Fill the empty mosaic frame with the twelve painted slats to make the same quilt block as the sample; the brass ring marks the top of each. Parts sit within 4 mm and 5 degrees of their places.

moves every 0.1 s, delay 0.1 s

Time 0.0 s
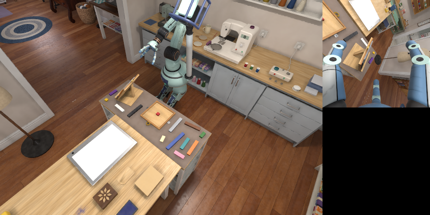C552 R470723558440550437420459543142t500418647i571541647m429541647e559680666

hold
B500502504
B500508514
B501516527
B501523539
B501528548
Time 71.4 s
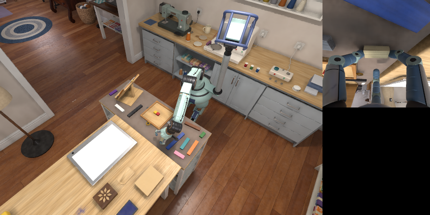C552 R503814424460590518423479439058t500461646i533521646m470517646e554728490

R500487501i496494499
R499479504500498500500
R498475508500495500500
R494478518500488500500
R490484529500480500500
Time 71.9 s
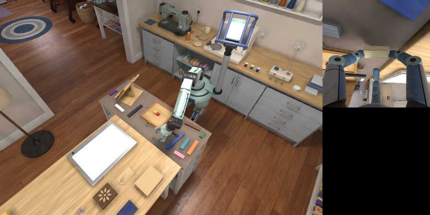C552 R502804426459590516427478435057t500462646i533521646m472516646e555722493

R487491541500472499500
R485496549500467500500
R485499553500464500500
R485501552501465500500
R486501548501468500500
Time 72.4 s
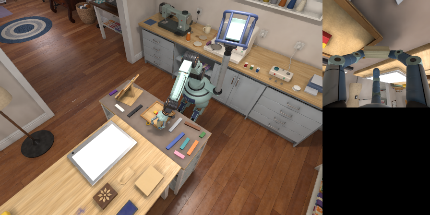C552 R494801453458590488481478404057t500462646i533520646m472516646e556694522

R487502543501471499500i496493499
R488503539501473499500
R489505532500477500500
R490506527500481500500
R492507523501484500500
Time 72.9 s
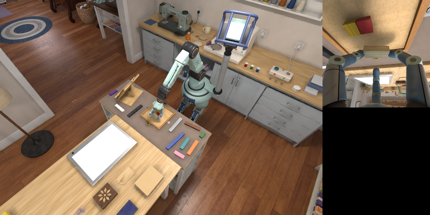C552 R488803472469590470525478406057t500461646i533520647m472516646e555688535

R494506516501488500500
R497504508500493500500
hold
hold
R500501500
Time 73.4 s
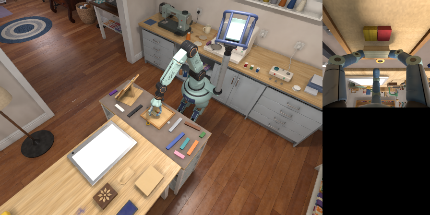C552 R486805476472590467536478409057t500461646i533520647m472516646e553688536

R501505499502499501500
R501510498502498501500
R501513498
R501512500
R501509501
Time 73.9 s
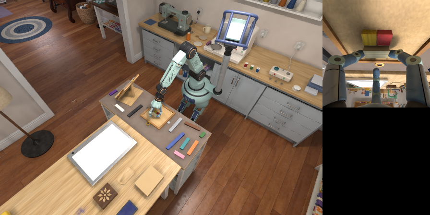C552 R487810476472591468538480410057t500461646i533520647m472516646e551690534

R502506502
R502503502
R502502502
hold
hold
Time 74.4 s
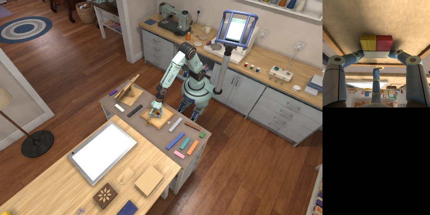C552 R487812476472591468538480410057t500461646i533520647m472516646e551691534

hold
R501500501t500503500i499496500
R501499501t500501500i501500500
R501498501t500498500i502501500m498501500
R501497500t500496500i504502500m496502500
R500492500t500489500i509504500m488507501
R500487500t500491500i508503500m488507501
